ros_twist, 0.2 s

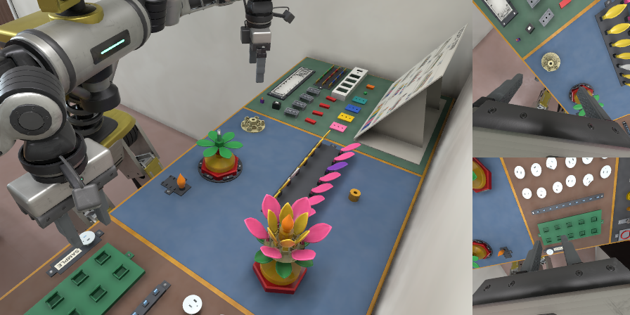R 300 -331 237, 0 0 -100, -21 -98 0, 38. L 325 306 201, 0 -1 -100, 49 -87 1, 108. Base. Camera 607 -522 633, -28 69 -66, 92 39 1

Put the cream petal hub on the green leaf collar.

right_twist: {linear: {x: 0.000, y: 0.000, z: 0.000}, angular: {x: 0.00, y: 0.00, z: 0.00}}
right_gripper: {position: 0.038}
left_twist: {linear: {x: -0.002, y: -0.001, z: -0.158}, angular: {x: 0.00, y: 0.00, z: 0.00}}
left_gripper: {position: 0.076}
cmd_vel: {linear: {x: 0.000, y: 0.000}, angular: {z: 0.00}}
